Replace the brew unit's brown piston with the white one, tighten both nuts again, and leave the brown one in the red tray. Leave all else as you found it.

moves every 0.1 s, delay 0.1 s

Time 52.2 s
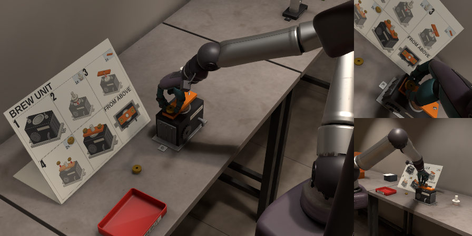C541 R495756556500600500410500544017t515531624i523565625m506562625r490543556l478541551e603674529

Rt500498500i500503500m499503500
Rt500496500i500505500m500505500
Rt500484500i500515500m500516500r500499504l501499502
Rt500482500i500514500m501517500l501499505
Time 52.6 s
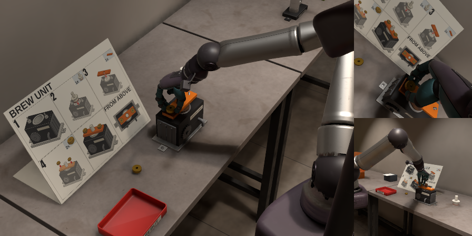C541 R495756556500600500410500544024t515528624i524568625m505566625r490542557l478541552e603674529

Rt500487500
Rt500495500r500498503
Rr500498503l500500502
Rr500499503
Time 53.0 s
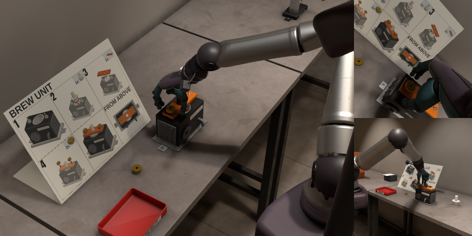C541 R495756556500600500410500544056t515511625i524582625m506582625r490540561l479539556e603674529

Rl500500502
Rr500500502
Rr500501502
Rl501500501
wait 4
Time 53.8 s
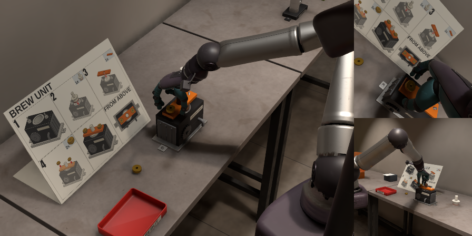C541 R495756556500600500410500544056t515511625i524582625m506582625r490540566l479539559e603674529

hold
R500499499
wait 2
R484499491e485501502
R471498486e474501503
R476498493
R493498507
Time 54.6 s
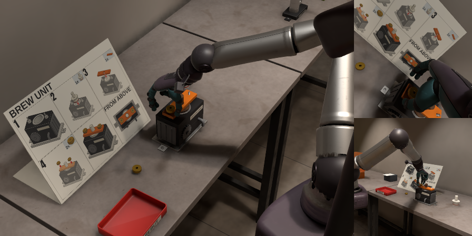C541 R490756554500600500410500544056t515511625i524582625m506582625r490540566l479539559e599674530

R507499520
R507499527
R493499528
R477499525t497504500
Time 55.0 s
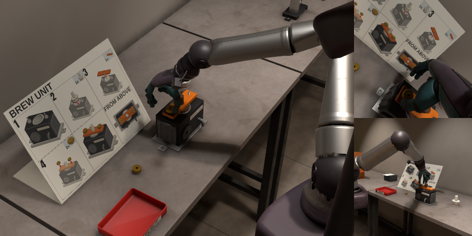C541 R490756559500600500410500544061t518506625i524582625m506583625r490540566l479539559e598676531

R467499506t496509500e472511509
R467499484500500501500t500514500e473501502
R488499467t504512500e490487493
R512499465t504504500e509479487
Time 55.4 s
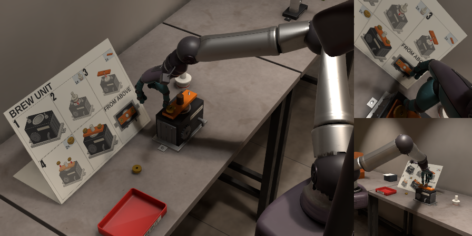C541 R481756561500600500410500544055t512513624i524582625m506583625r490540566l479539559e591681534

R528498481t502498500e522484489
R531499499e525494495
R523500515t500497500e520506502
R512500524e511513507
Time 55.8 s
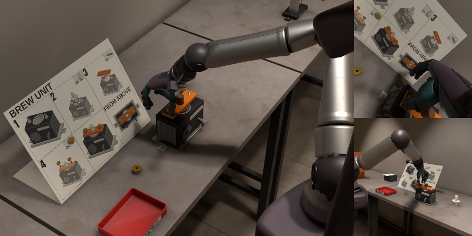C541 R488756556500600500410500544055t517513624i524582625m506583625r490540566l479539559e596675531

R494500528t496499500e495519512
R478500525t494502500
R467499507t494509500
R467499484t499513500
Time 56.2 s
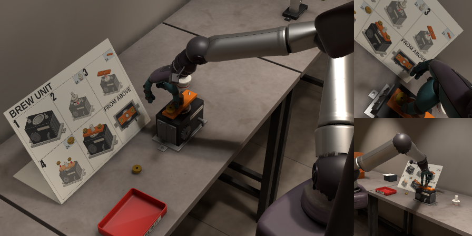C541 R487756564500600500411500545065t511502624i524582625m506583625r490540566l479539559e597680534

R487499467t504511501e488486492
R511498465t505505500e508480487
R528498481t503500500e522485490
R530499499t502497500e525495495
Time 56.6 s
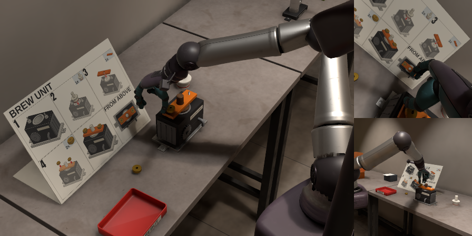C541 R483756555500600500410500544052t514515624i524582625m506583625r490540566l479539559e591677532

R522500515e520506503
R511500524t500497500e511513507
R494500528t496498500e495518512
R478500526t493502500e480519513
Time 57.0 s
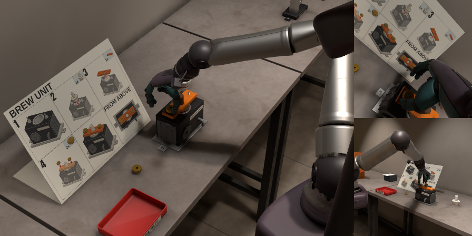C541 R490756559500600500410500545061t520506624i524582625m506583625r490540566l479539559e598676531

R468499508t493509500e471511508
R467499485t498515500e471499500
R487499467t504513500e488486492
R511498464t505506500e508479487
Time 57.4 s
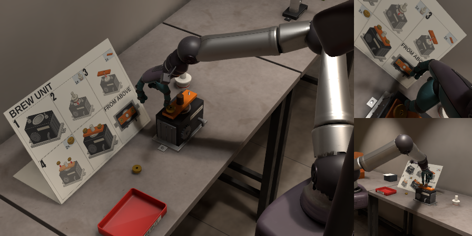C541 R481756561500600499410500544055t511512624i524582625m506583625r490540566l479539559e592680534

R528498481t503499500e521484489
R530499499t502496501e525495495
R522500516e519506502
R511500524e510513508
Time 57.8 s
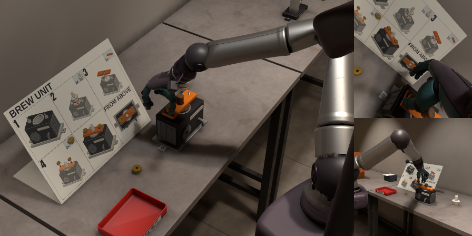C541 R488755556500600500410500544055t516512624i524582625m506583625r490540566l479539559e596675531

R494500528t497499500e494518512
R478500525t494503499e480519513
R467500507t494509500e471511508
R467499485t499514500e471499500
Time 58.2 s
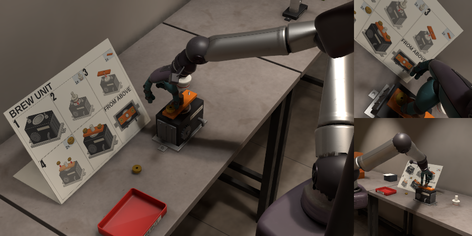C541 R487756564500600500411500545065t511502624i524582625m506583625r490540566l479539559e596679533

R487498467t504512500e488486492
R511498464t505505500e508479487
R528498481t503499500e522484489
R530499499t502497500e525495495
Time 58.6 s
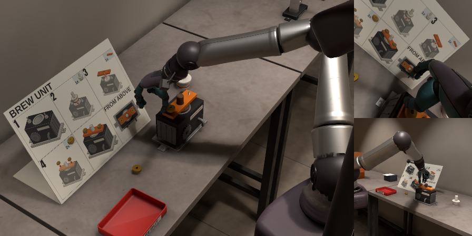C541 R483755555500600500410500544052t514515624i524582625m506583625r490540566l479539559e592677532

R522500516t501497500e519506502
R511500524t499498500e510513508
R494500528e494518512
R478500525t494503500e480519513
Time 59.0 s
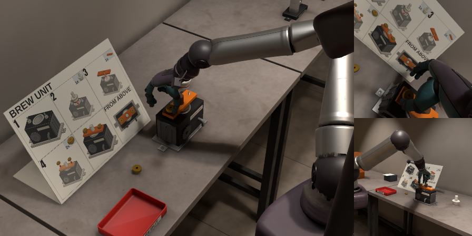C541 R490755559500600500410500545061t520506624i524582625m506583625r490540566l479539559e598676531

R467499507t494509501e471511508
R466499484t499513501e471499500
R487499467t504511501e488486492
R511498465t505505500e508479487
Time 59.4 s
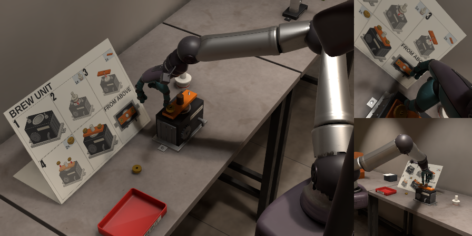C541 R481756561500600499410500544055t511512625i524582625m506583625r490540566l479539559e592680534

R528498481t503499500e522484489
R531499499t502497500e525495495
R523500515t501497500e520506502
R511500524t500498500e510513508
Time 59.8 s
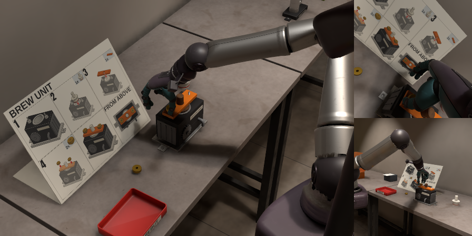C541 R488755556500600500410500545055t516513625i524582625m506583625r490540566l479539559e596675531

R493500528t497499499e494518512
R477500525t494502499e479519513
R467499507t494509500e471511508
R466498485t499513500e471499500
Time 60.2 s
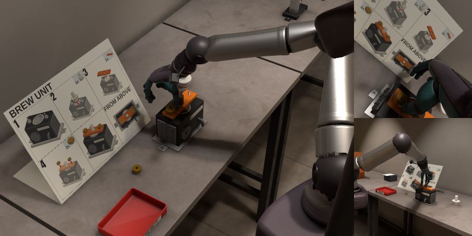C541 R487755564500600500411500545064t511503624i524582625m506583625r490540566l479539559e596679533

R487499468t504511500e488486492
R513499465t505505500e509479486
R538499480t503499500e531482487
R549500496t502497501e541490490
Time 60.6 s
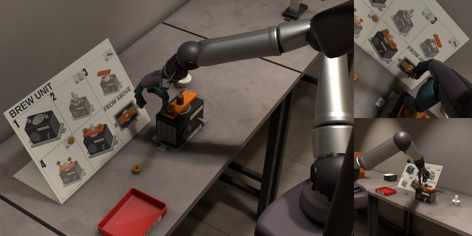C541 R483755556500600500410500544052t514515624i524582625m506583625r490540566l479539559e592677532

R539500504e534497495
R523500504t500498500
hold
hold
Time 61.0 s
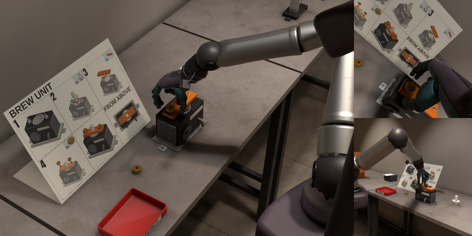C541 R495755556500600500410500545056t515512624i524582625m506583625r490540566l479539559e603674529

hold
hold
R484498492
R470498487
R476498494
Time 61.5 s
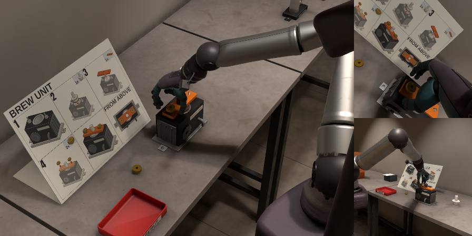C541 R493755555500600500410500544056t515511624i524582625m506583625r490540566l479539559e602674529

R493499507e495507505
R507499520
R507499527
R493499529
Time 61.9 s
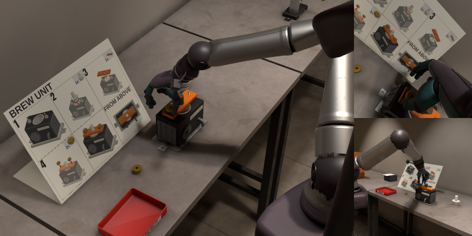C541 R490755557500600500410500544058t517509624i524582625m506583625r490540566l479539559e598675531

R477499524t497504500
R467499506t497509500e471511508
R467499483t501512501e472500501
R488498467t505510501e489487492
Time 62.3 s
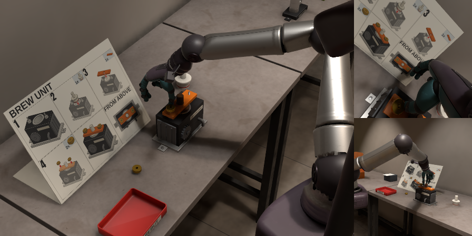C541 R483755564500600500410500544058t510509624i524582625m506583625r490540566l479539559e594680534

R512498465e508479487
R529498482t502499500e522484489
R531499499t500496500e525494495
R523500516t500496500e520506502
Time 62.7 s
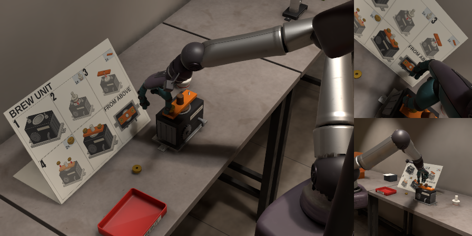C541 R486755555500600500410500544053t515514625i524582625m506583625r490540566l479539559e594675531

R511500524e510513507
R494500528e494518512
R478500525t494503499e480519513
R468499507t493509499e471511508
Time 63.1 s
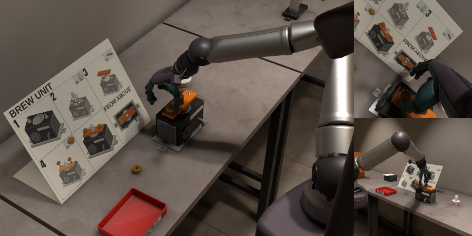C541 R489755562500600500411500545067t517500624i524582625m506583625r490540566l479539559e598677532

R467499485t498514500e471499500
R487499468t504511500e488486492
R511498465e508479487
R528498481t503500501e522484489
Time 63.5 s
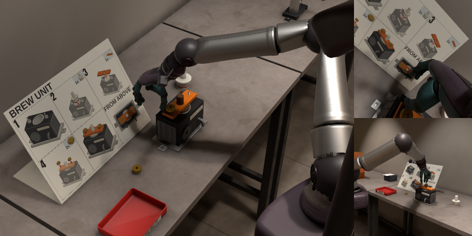C541 R481755558500600500410500544053t513514624i524582625m506583625r490540566l479539559e590679533

R531499499t502497501e525494495
R523500515e520506502
R511500524t500497500e510513508
R494500528t496498500e494518512
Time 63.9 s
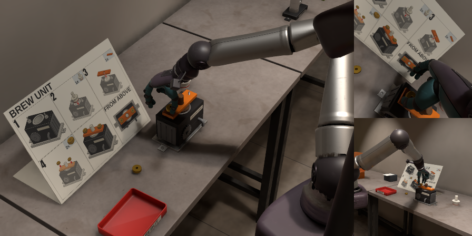C541 R489755557500600500410500545056t520511625i524582625m506583625r490540566l479539559e597675530

R478500526t494502500e479519513
R467500506t496508500e471511508
R468499483t501509500e472499500
R489499468t503505500e489486492
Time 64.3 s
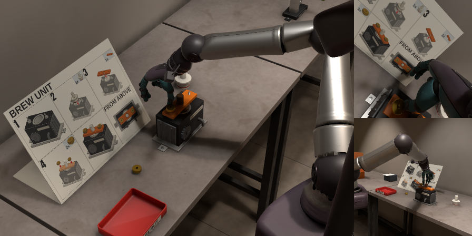C541 R483755564500600500410500544056t511511624i524582625m506583625r490540566l479539559e594680534

R512498466e508480487
R528499482t502499500e521485489
R530499499e525495495
R522500515t501498500e519506503
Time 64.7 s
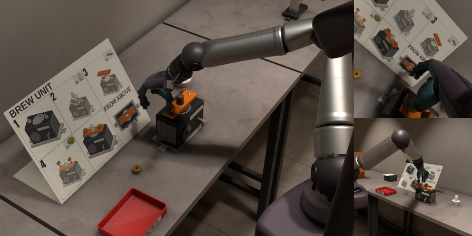C541 R486755555500600500410500544054t515513624i524582625m506583625r490540566l479539559e594675531

R511499524e510513508
R493499528t498501500e494518512
R477499524e479519513
R467500504t499507500e470510508
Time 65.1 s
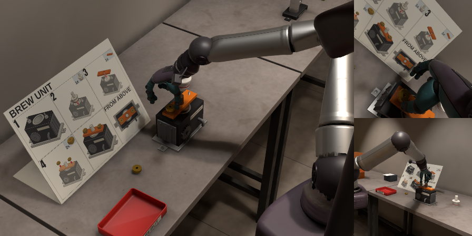C541 R489755562500600500411500545062t513505624i524582625m506583625r490540566l479539559e598677532

R468500482t503507500e471498500
R489499468t502504500e489486492
R512498467t501501500e508480487
R528499482t501499500e522485489
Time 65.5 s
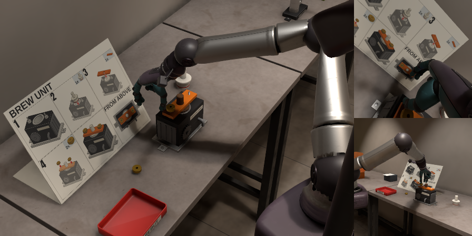C541 R481755558500600500410500544054t515513624i524582625m506583625r490540566l479539559e590678533

R531499500t500498500e525495495
R523500516e520506502
R512500524e511513508
R493500527e494518512
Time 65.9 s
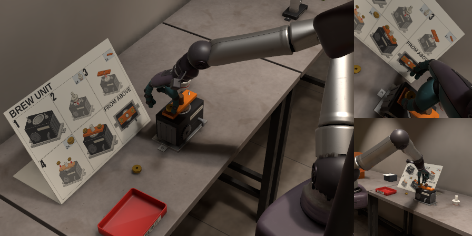C541 R490755557500600500410500545058t517509624i524582625m506583625r490540566l479539559e597675530

R476499524t498504500e479519513
R466499504t500507500e470510508
R468499483t503507501e472498500
R490499468t504504501e489486492
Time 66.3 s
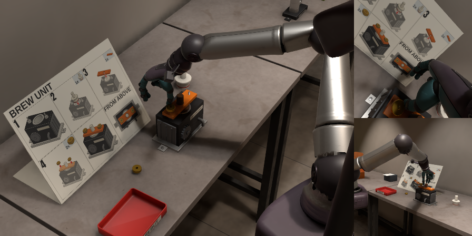C541 R483755564500600500410500544055t512512624i524582625m506583625r490540566l479539559e594680534

R513499467t502500500e508480487
R528499482t501498500e522485489
R530499499e525495495
R522500515
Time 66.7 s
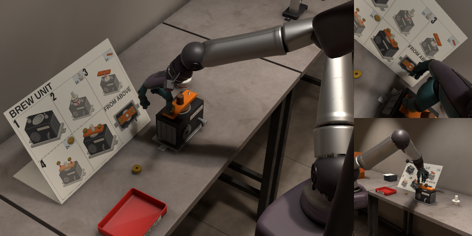C541 R486755555500600500410500544055t515512625i524582625m506583625r490540566l479539559e594675531

R511500524
R493500527t498501500
R477499524
R467499504t499508500e471511508
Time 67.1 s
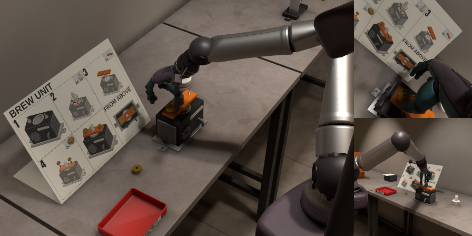C541 R489755562500600500411500545062t513505624i524582625m506583625r490540566l479539559e598677532

R468499482t503508500e472500501
R489499468t503505500
R514498467t502500500
R538500481t501498500
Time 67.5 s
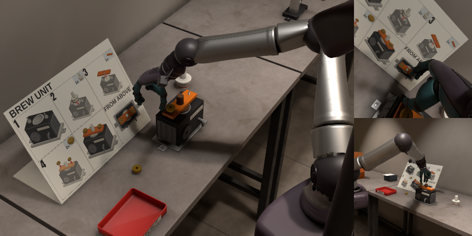C541 R481755558500600500410500544053t514514624i524582625m506583625r490540566l479539559e590678533

R549500497e541491490
R539501504
R523500504
hold
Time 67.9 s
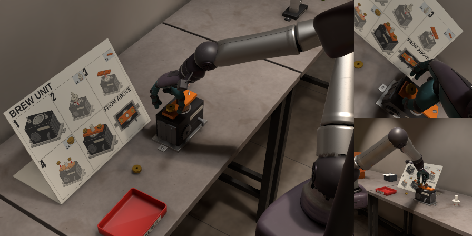C541 R494755556500600500410500545055t515512624i524582625m506583625r490540566l479539559e601673529

hold
hold
R501499499500499500500t500506500i500494500m500494500
Rt500512500i500488500m500488500
Rt500512500i500488500m500488500
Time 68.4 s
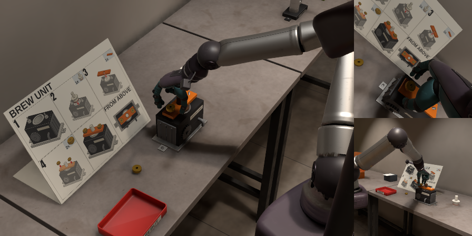C541 R495755556500600500410500544053t515513624i524581625m506581625r490540566l479539559e603674529

Rt500511500i500488500m500488500
Rt500510500i500489500m500489500
Rt500508500i500495500m500495500
Rt500504500i500500499
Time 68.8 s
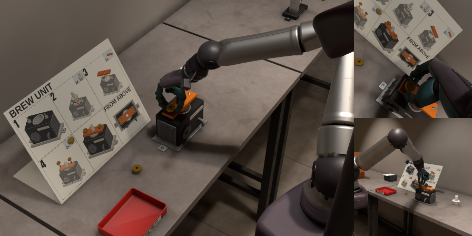C541 R495755556500600500410500544022t515528625i524565626m506565625r490540566l479539559e603674529

Rt500505498i499495498m500497498
Rt501511496i499492498m500494497r500500497l500500497
R500500500
Rr500500497
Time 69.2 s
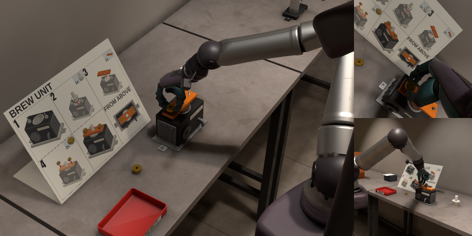C541 R495755556500600500410500544019t515530624i524565625m506564625r490540565l479539559e603674529

R501498499500501500500m500495499r500500497l501500498
R501490499r500500497l501501498
R500481500r500500497l501501498
R498471506r500500497l500500498
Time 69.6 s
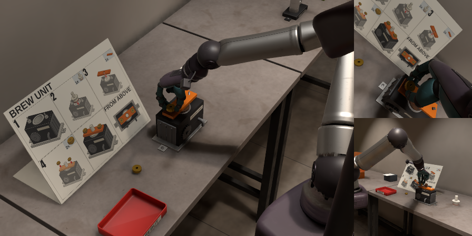C541 R495755556500600500410500544019t515530624i524564626m507563625r490540561l479540555e603674529

R494466515500499500500
R488464530500498500500r500501498l500500498e493513511
R482467543e484522518
R478475554500497500500e474529522
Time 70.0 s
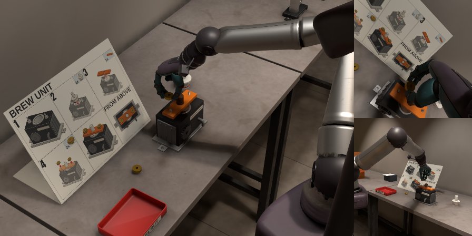C541 R493745561500600500410500544019t515530624i524564625m507563625r491540558l479540553e603674529

R475485559500497500500r499501499l500501499e465534523
R475500560500496500500t502512497i498492498m499495498e460539523
R476515558501496500500t502514496i498491497m499494497r500501499e458543521
R480533551501496500500t502515495m500493497r500501499l500501499e461545518
